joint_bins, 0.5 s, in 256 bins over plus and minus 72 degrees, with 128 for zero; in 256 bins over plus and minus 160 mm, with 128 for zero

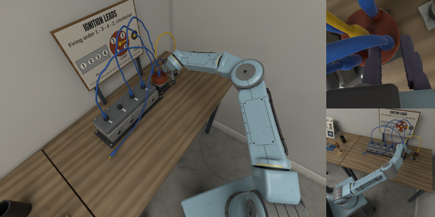R joints 23 66 59 68 -85 37 19, 833 73 146, 67 21 -71, 31 -95 0, 22. Torso joints 494. Base. Camera 123 258 711, 60 -13 -79, -29 -95 -6

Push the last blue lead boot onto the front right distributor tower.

133 121 130 141 123 129 141 80 129 128 128 128
